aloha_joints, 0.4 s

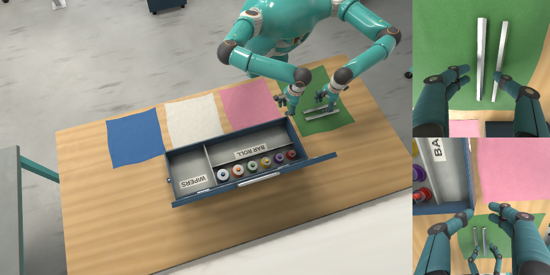R joints 138 73 -91 96 -68 92 52, 531 -212 133, 0 -1 -100, -100 0 0, 26, tips 0 -22 146, 12 21 147, -12 21 146. L joints 126 42 -81 88 -80 88 72, 528 9 43, 1 0 -100, 100 -2 1, 41, tips 0 30 146, 12 -28 147, -12 -28 147. Torso joints 341. Base. Camera 992 -702 1180, -38 10 -92, 29 96 -2
[2.204, 0.738, -1.413, 1.534, -1.395, 1.535, 1.255, 0.33, 0.000, 0.030, 0.146, 0.012, -0.028, 0.147, -0.012, -0.028, 0.147, 2.410, 1.270, -1.595, 1.675, -1.191, 1.606, 0.903, 0.21, 0.000, -0.022, 0.146, 0.012, 0.021, 0.147, -0.012, 0.021, 0.146, 0.341, 0.000, 0.000, 0.000]

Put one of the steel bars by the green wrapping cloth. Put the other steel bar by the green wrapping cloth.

[2.205, 0.731, -1.413, 1.509, -1.396, 1.539, 1.239, 0.57, 0.000, 0.045, 0.146, 0.012, -0.044, 0.147, -0.012, -0.044, 0.147, 2.410, 1.270, -1.595, 1.676, -1.191, 1.606, 0.903, 0.20, 0.000, -0.022, 0.146, 0.012, 0.021, 0.147, -0.012, 0.021, 0.146, 0.341, 0.000, 0.000, 0.000]
